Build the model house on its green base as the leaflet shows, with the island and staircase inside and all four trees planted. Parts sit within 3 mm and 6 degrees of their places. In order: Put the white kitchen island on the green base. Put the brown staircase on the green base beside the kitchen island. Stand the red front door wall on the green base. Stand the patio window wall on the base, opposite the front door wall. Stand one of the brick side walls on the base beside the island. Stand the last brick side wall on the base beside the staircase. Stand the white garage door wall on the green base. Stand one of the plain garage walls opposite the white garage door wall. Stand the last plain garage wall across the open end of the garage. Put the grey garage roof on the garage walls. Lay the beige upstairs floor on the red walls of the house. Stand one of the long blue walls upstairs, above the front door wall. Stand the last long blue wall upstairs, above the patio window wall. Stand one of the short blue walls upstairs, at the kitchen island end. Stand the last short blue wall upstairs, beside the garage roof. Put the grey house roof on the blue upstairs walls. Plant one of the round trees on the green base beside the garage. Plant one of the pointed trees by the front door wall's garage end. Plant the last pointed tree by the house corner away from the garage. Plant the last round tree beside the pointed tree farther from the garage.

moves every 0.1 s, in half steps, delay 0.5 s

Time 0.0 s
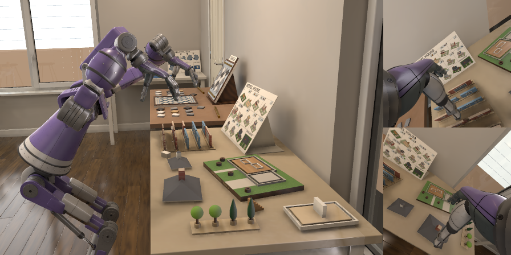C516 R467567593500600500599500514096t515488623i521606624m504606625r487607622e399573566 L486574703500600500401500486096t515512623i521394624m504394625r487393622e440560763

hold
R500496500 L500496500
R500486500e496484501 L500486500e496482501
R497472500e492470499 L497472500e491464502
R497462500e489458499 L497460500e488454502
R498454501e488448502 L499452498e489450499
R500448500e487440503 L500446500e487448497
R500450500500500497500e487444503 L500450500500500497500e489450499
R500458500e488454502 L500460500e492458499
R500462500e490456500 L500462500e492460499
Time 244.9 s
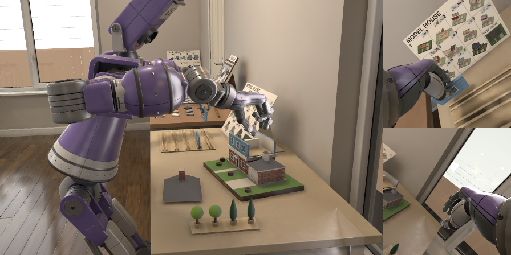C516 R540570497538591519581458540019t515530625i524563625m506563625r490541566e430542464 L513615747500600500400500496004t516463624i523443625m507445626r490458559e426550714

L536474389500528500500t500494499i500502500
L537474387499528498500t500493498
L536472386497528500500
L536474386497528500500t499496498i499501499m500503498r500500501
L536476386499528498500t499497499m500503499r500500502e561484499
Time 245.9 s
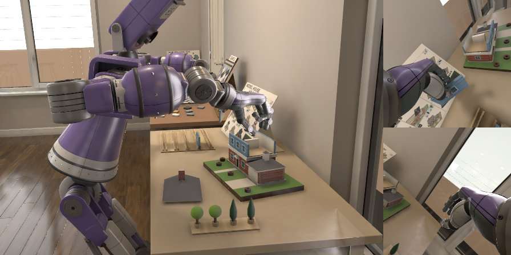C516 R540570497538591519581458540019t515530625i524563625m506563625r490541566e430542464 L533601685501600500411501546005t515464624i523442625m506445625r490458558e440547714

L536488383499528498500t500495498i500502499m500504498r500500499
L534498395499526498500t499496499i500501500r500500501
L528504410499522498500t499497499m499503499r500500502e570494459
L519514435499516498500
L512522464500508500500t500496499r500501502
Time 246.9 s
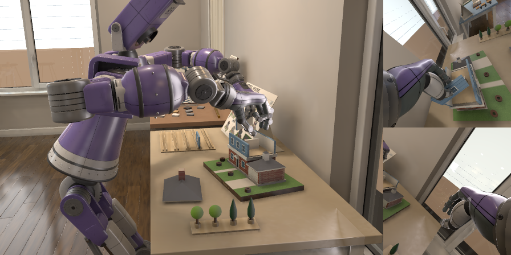C516 R540570496538591519581458540019t515530625i524563625m506563625r490541566e430542464 L550597633501600499439502579005t515464624i524442625m506445626r490458559e478541701

hold
hold
L501498502496504501500t500496499
L503500503493508503500
L503510503
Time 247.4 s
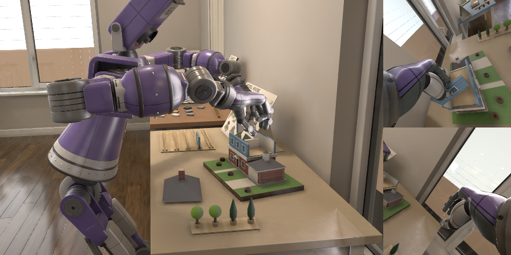C516 R540570497538591519581458540019t515530625i524563625m506563625r490541566e430542464 L550598632501600499440502580005t515464624i524443625m506445626r490459562e480542699

L503518500
L499522498
L498520501500502500500
L498516507500516500500
L496512514500530500500
L495508517500536500500
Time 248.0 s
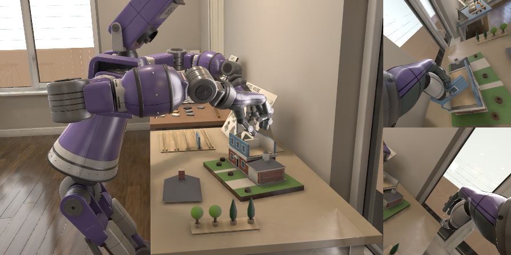C516 R540570497538591519581458540019t515530625i524563625m506563625r490541566e430542464 L551599633500600495443504582005t515464624i524443625m506445626r490459562e480544699

L495508517500536500500e508510494
L496510514500528500500e508506494
L496510511500522500500
L496512508498518501500
L496516508500516500500
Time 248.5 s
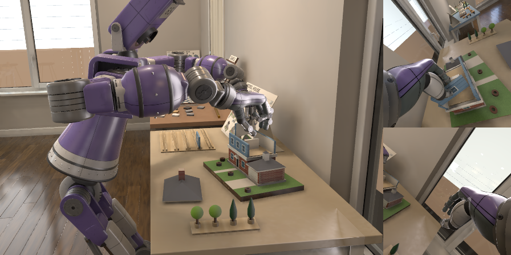C516 R540570497538591519581458540019t515530625i524563625m506563625r490541566e430542464 L550604635499600496459504591005t515464624i524443625m506445626r490459562e481548699

L498520507500510500500
L500522503500504500500
L500524500
L500520500
L500514500
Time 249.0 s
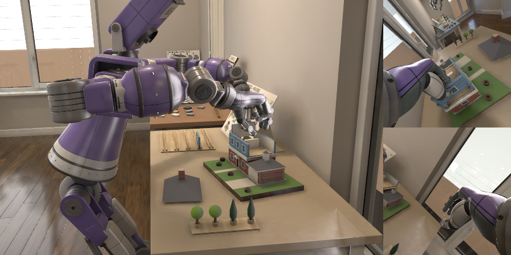C516 R540570497538591519581458540019t515530625i524563625m506563625r490541566e430542464 L548607638498600495479504598005t515464624i524443625m506445626r490459562e483551697

hold
hold
hold
hold
L500504500
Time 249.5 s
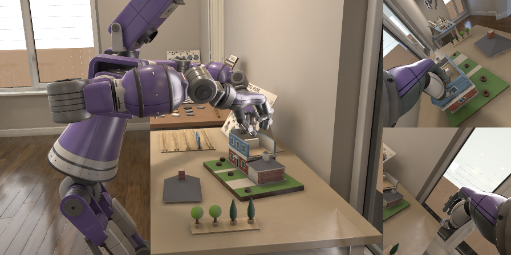C516 R540570497538591519581458540019t515530625i524563625m506563625r490541566e430542464 L548613638498600495481504598005t515464624i524443625m506445626r490459562e483554696

L500510500
L500514500
L500514500502498499500
hold
hold
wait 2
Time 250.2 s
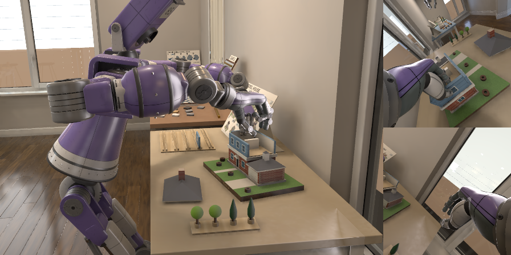C516 R540570497538591519581458540019t515530625i524563625m506563625r490541566e430542464 L548614638498600495481504598005t515464624i524443625m506445626r490459562e483554696

hold
L499500498
L496500498
hold
hold
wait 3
